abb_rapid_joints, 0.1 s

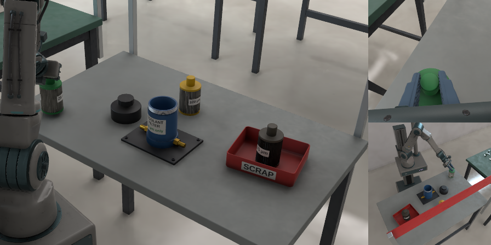R joints -39 22 20 127 -133 24 -38, 405 429 130, 58 49 -66, 64 -77 0, 27. Torso joints 462. Camera -358 -928 959, 59 59 -55, 72 -69 4
MoveAbsJ [-38.7,21.7,19.8,127.5,-132.9,24.4,-38.2], vmax, fine, tool0;
g_MoveTo 26.8;
Set_torso [461.6];

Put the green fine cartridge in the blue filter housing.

MoveAbsJ [-41.9,16.7,15.1,126.7,-121.5,19.4,-47.7], vmax, fine, tool0;
g_MoveTo 0.1;
